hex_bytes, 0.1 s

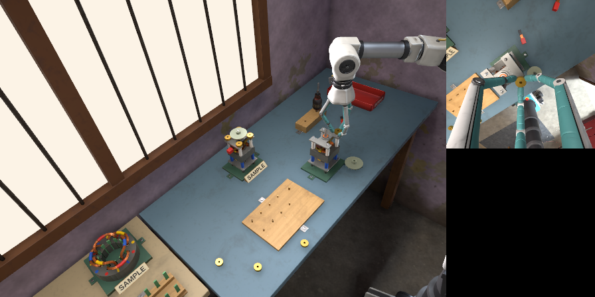R 302 821 907, 3 100 2, 93 -2 -36, 20, tips 0 -16 198, 14 8 199, -14 8 199. Base. Camera 1004, -10 68 73, 99 15 0

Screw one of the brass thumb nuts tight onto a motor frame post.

803801823800800800F8C800800800800800800800800800800800800
